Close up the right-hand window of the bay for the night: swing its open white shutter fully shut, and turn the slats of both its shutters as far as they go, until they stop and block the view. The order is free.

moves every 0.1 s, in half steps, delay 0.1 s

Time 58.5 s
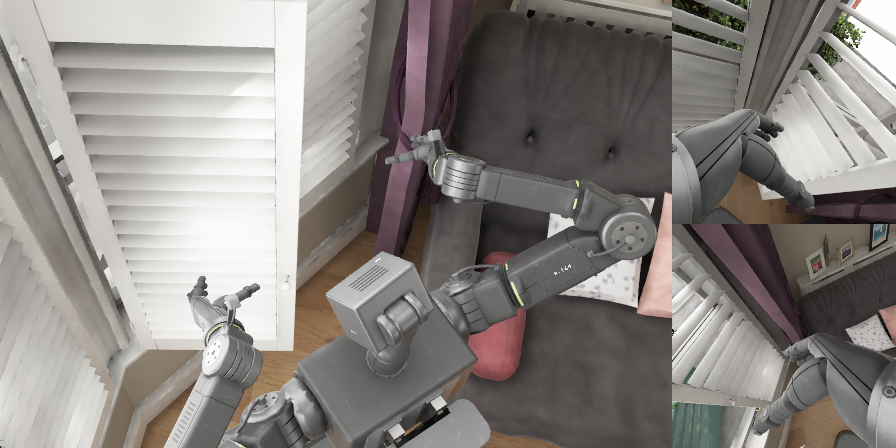C563 R554871480422555531557541571081t513490603i518589604m503590605r489590602l476588586e646845428 L475852400539547579590464477081t513510603i518411604m503411605r489410602l476412586e452852296

hold
R493496505507494498500 L500496506502506507500
R483488514518484494500 L503490515506516521500
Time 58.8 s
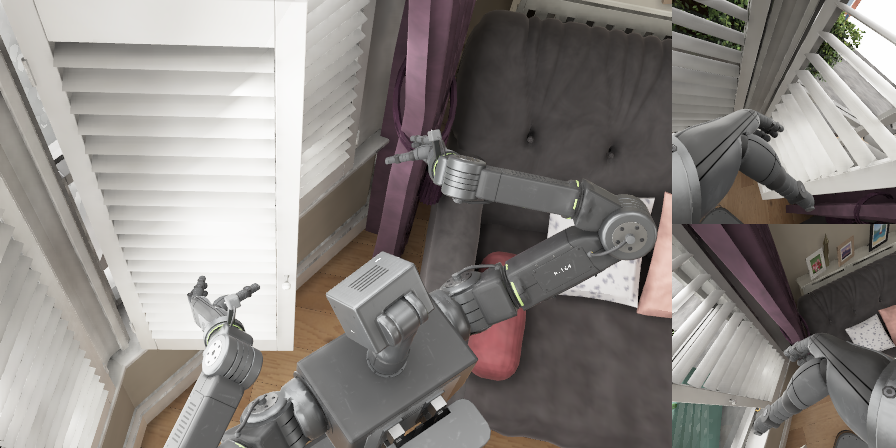C563 R554871480422555531557541571081t513490603i518589604m503590605r489590602l476588586e646845427 L475852400539547579590464476081t513510603i518411604m503411605r489410602l476412586e452852296

R468482525526476491500 L499482528510524532500
R457476535530470489500 L497476537511528536500
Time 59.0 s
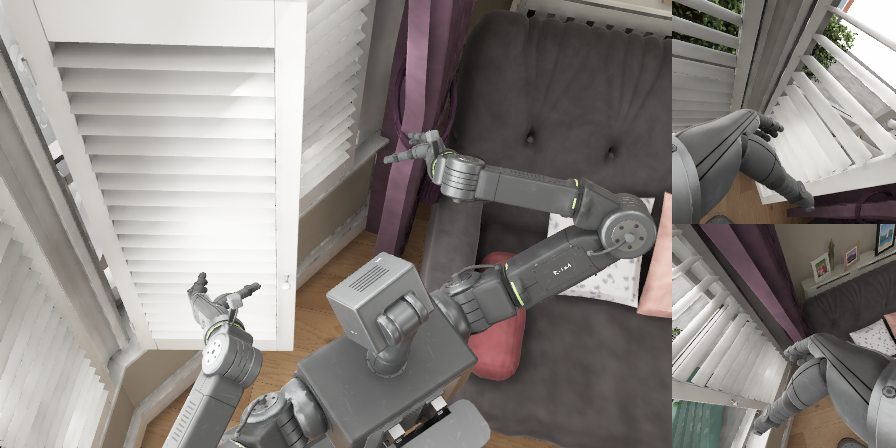C563 R553870481422554530554536576081t513490603i518589604m503590605r489590602l476588586e645845428 L475851401540548578591470472081t513510603i518411604m503411605r489410602l476412586e452852296

R451472539533468489500 L492470543512530539500
R448472542535468490500 L488468545513530540500
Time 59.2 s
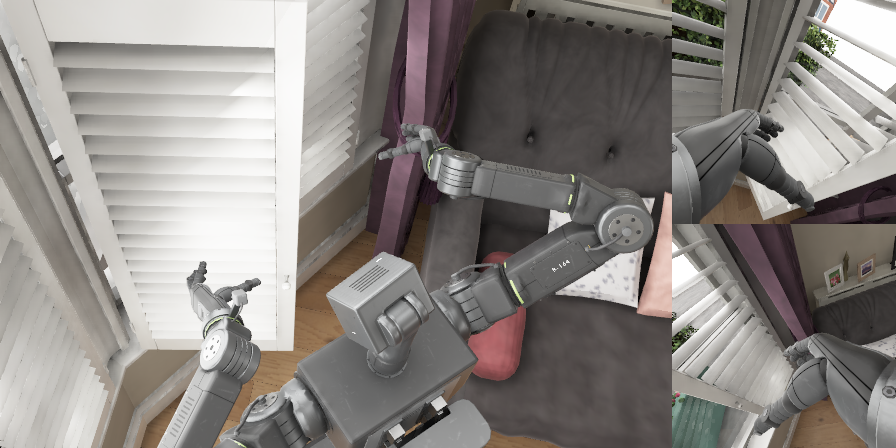C563 R549868484421555528548528583081t513490603i518589604m503590605r489590602l476588586e644844430 L475849404541550576591481463081t513510603i518411604m503411605r489410602l476412586e451851297

R447472541535468490500 L485468545513530540500
R445472543535468490500 L481468544514530539500
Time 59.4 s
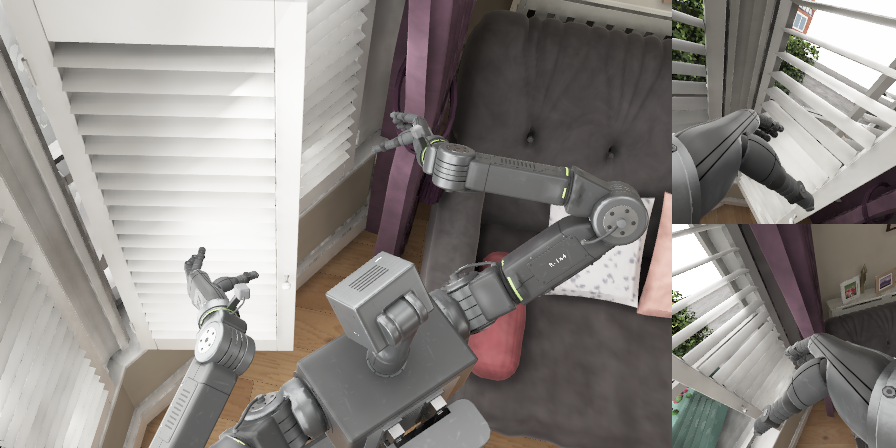C563 R545866488421555526541518589081t513490603i518589604m503590605r489590602l476588586e642843433 L474847408542552574589493455081t513510603i518411604m503411605r489410602l476412586e450850299

R445474543535468490500 L478470544514532539500
R445474543536468489500 L472470545514532539500
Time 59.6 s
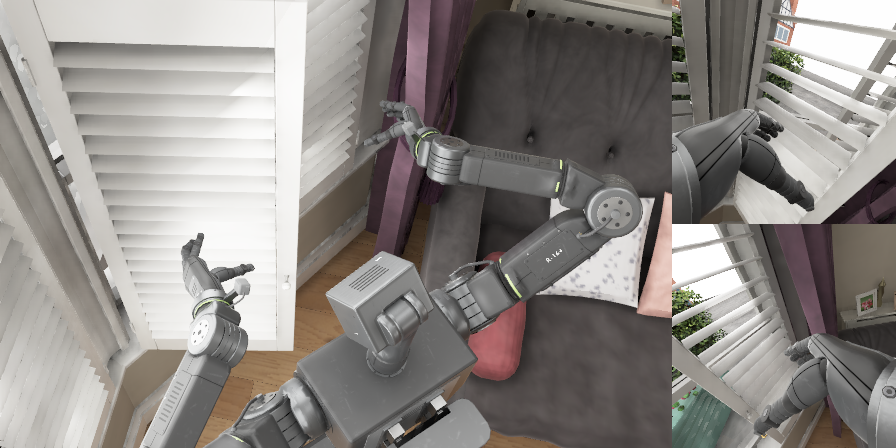C563 R540864491420555524533508594081t513490603i518589604m503590605r489590602l476588586e640841436 L473845412543554572585504447081t513510603i518411604m503411605r489410602l476412586e449849301

R445474546536468489500 L468474547513530540500
R445476546535468490500 L466478550513530540500
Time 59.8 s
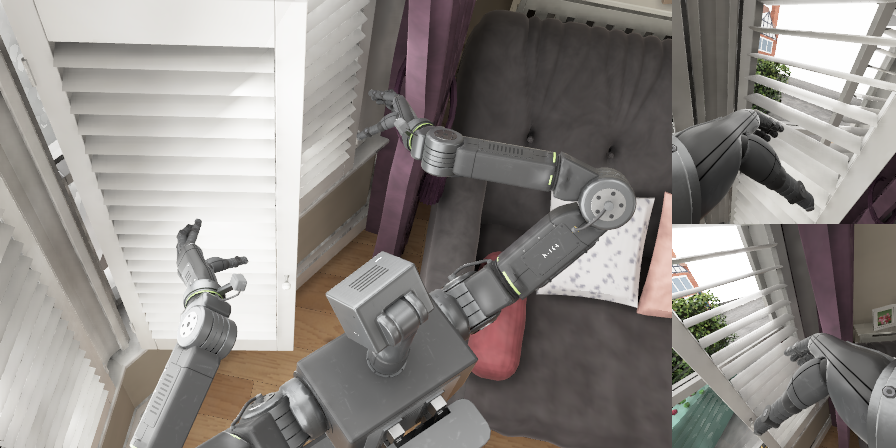C563 R536862495420556522525498597081t513490603i518589604m503590605r489590602l476588586e637840438 L471842416543556570578515440081t513510603i518411604m503411605r489410602l476412586e446849304

R444478547535468490500 L467484554513530540500
R446480548535468490500 L469494558514530539500
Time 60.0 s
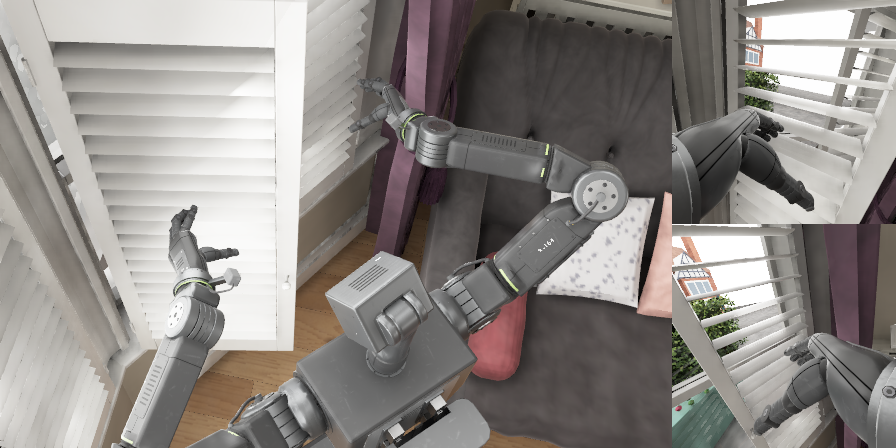C563 R531860499420557520516488598081t513490603i518589604m503590605r489590602l476588586e634838441 L468841420543559569571526434081t513510603i518411604m503411605r489410602l476412586e444848306

R444480550535468490500 L472504555513528537500
R444482550535468490500 L477512549513526534500
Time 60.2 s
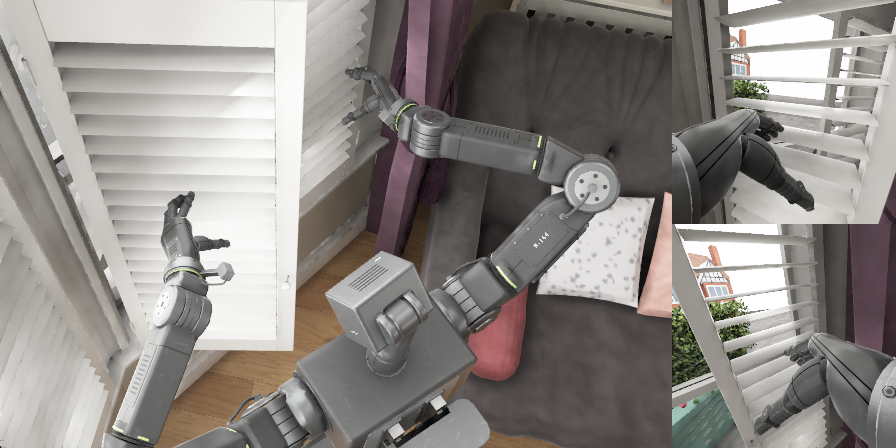C563 R526859503420558518506478597081t513490603i518589604m503590605r489590602l476588586e631838444 L465840425542561567561536429081t513510603i518411604m503411605r489410602l476412586e442847310

R443484551535468490500 L485520540509520526500
R445488553535468490500 L493530533505512515500
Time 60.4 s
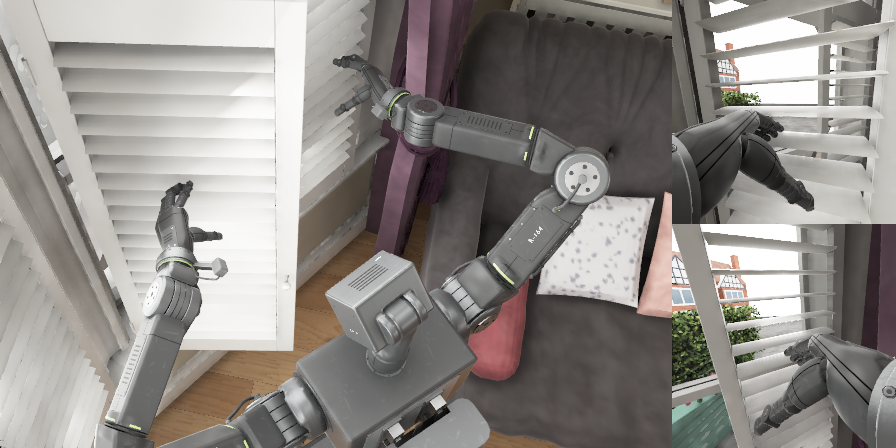C563 R521857507421559516496469595081t513490603i518589604m503590605r489590602l476588586e627837448 L463842430541563566552544427081t513510603i518411604m503411605r489410602l476412586e440847313

R445492556535468490500 L498532530
R445496558535468490500 L502530528
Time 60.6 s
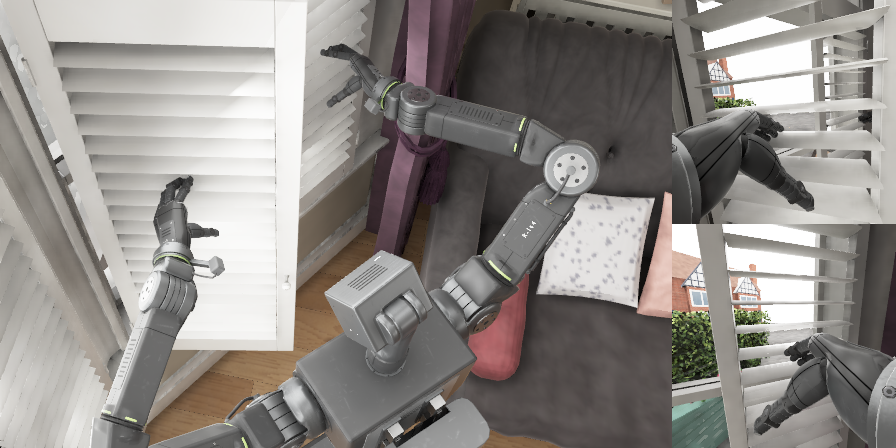C563 R517857512421560515487460591081t513490603i518589604m503590605r489590602l476588586e623836451 L462844432540564566548547426081t513510603i518411604m503411605r489410602l476412586e439847315

R451502558533470492500 L504522532500500503500
R458508556531472492500 L503516537502500507500
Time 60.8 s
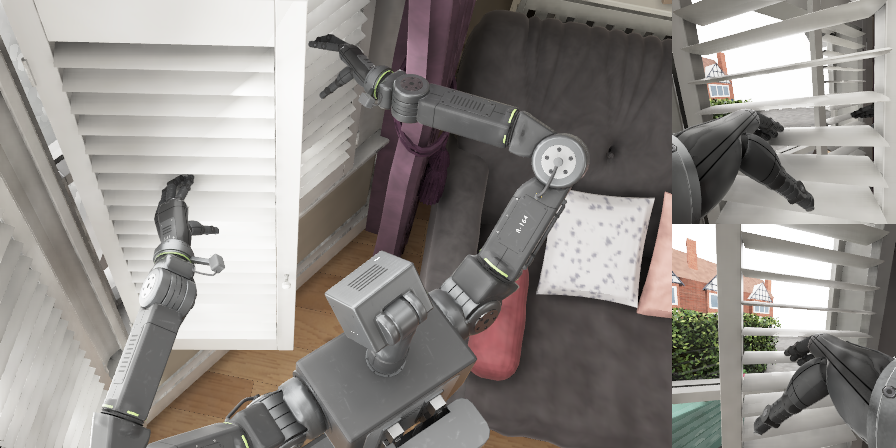C563 R512856517422561513477453585081t513490603i518589604m503590605r489590602l476588586e619836455 L462846435540564566547548426081t513510603i518411604m503411605r491408601l476412586e439846316

R465518547524480494500 L498512548502500510500r499503501
R475528536515488497500 L495510556504500514500
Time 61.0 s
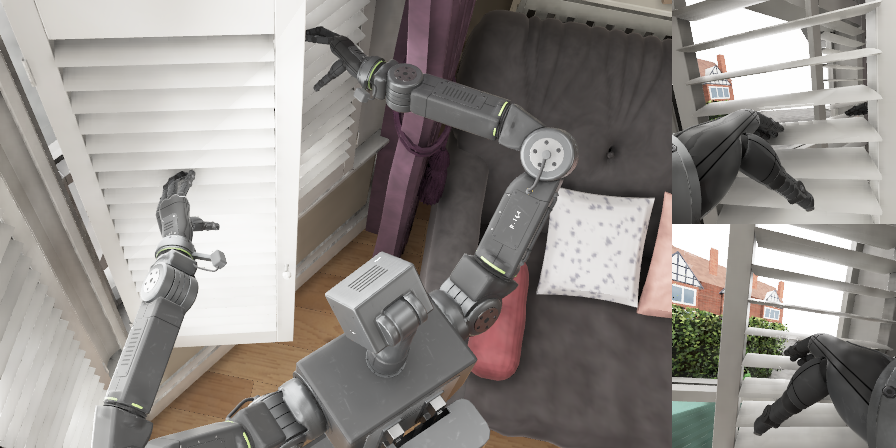C563 R508857521423563512469446579081t513490603i518589604m503590605r489590602l476588586e614837459 L462847438539564566546549426081t513510603i518411604m503411605r491407601l476412586e440843318

R482538524 L493510560504500514500r498505502
R490540515 L491508560505500515500
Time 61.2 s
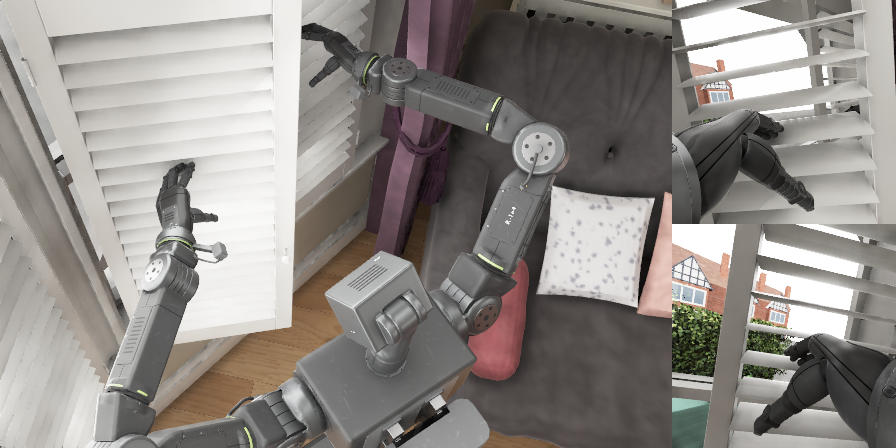C563 R506860524423563512466444575081t513490603i518589604m503590605r489590602l476588586e612840462 L462848443536565567544552427081t513510603i518411604m503410605r491407601l476412586e441839322

R490538512 L488508558505500515500r498506502
R484534515 L482508555505498515500
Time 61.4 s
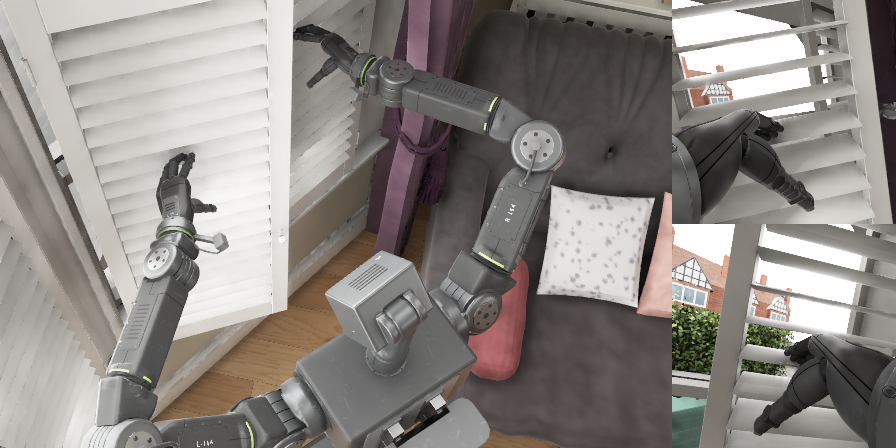C563 R505863525423563513466443575081t513490603i518589604m503590605r491592601l476588586e612844466 L461849448533565568541555427081t513510603i518411604m503410605r489410602l476412586e442836326

R479528519 L479506553505498515500r500501500
R479522519r497497501 L474506552505498515500r501498499
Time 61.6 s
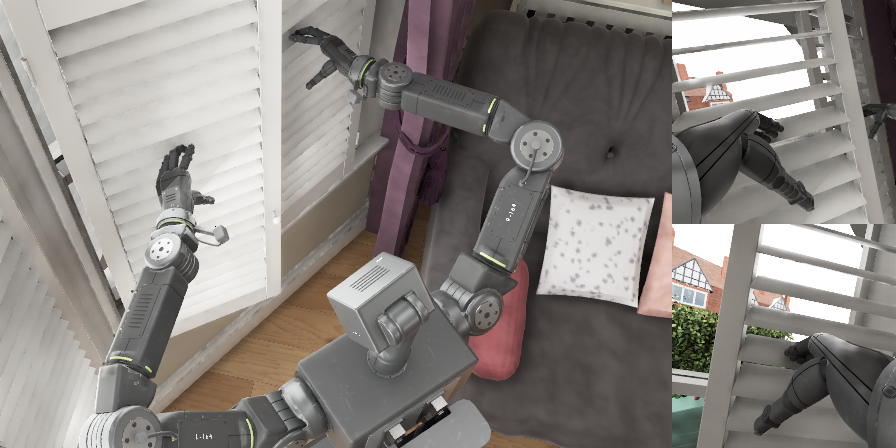C563 R505865526423562514466442574081t513490603i518589604m503590605r492592601l476588586e612847468 L460850452530566569539558428081t513510603i518411604m503410605r489413603l476412586e440836331

R490514505 L473506548505500512500r501497499
R506508490 L471506543505500512500
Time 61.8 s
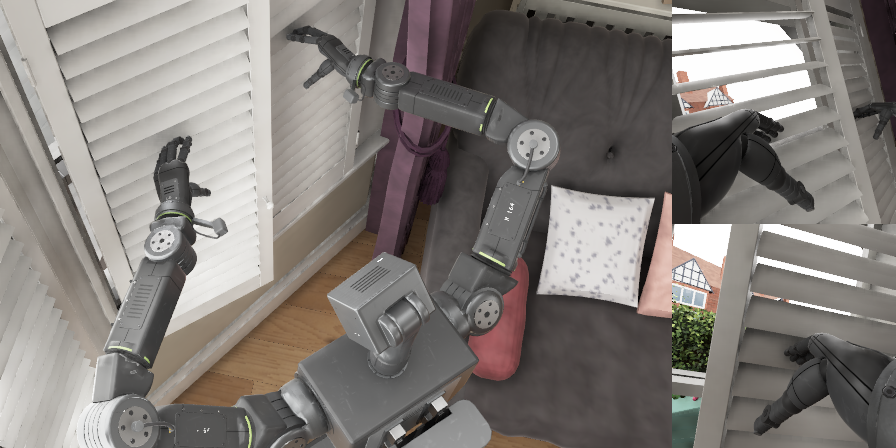C563 R504866528423562514467442574081t513490603i518589604m504589605r492590602l476588586e611849470 L458850456527566570537560429081t513511603i518411604m503410605r489412603l476412586e439836336

R527504468r496499501 L471506541505500512500
R553494448r496500501 L472506536505500512500
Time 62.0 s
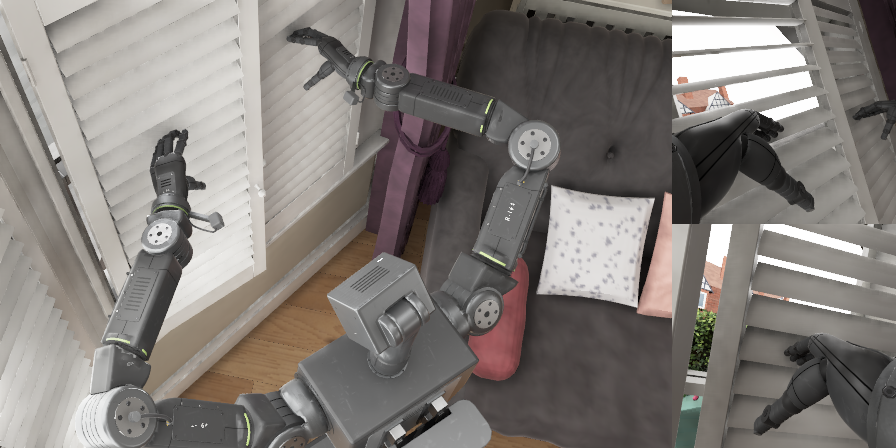C563 R504867527423562514467442574081t513490603i518589604m503589605r490589602l476588586e611850470 L456851460525566571534562430081t513511603i518411604m503410605r490410602l476412586e438837339

R574486426r499501500 L479502527504498511500
R584484414r501501500 L484500518505498510500
